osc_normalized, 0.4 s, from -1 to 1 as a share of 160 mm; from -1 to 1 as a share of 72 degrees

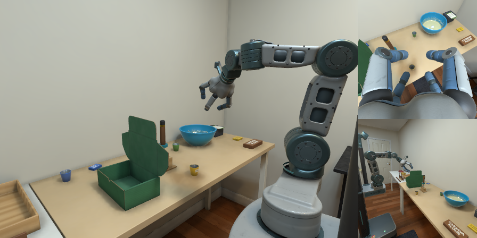R 449 -280 392, 62 -45 -65, -79 -31 -54, 66, tips 0 -43 157, 42 0 157, 0 43 158, -43 0 157. Base. Camera -8 569 504, 59 -78 -20, -80 -60 0

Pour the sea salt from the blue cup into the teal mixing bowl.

[-0.030, 0.041, 0.037, -0.004, 0.000, 0.000, 0.17, 0.000, 0.000, 0.000, 0.000, 0.000, 0.000, 0.000, 0.000, 0.000, 0.000, 0.000, 0.000, 0.443, 0.048, 0.183]
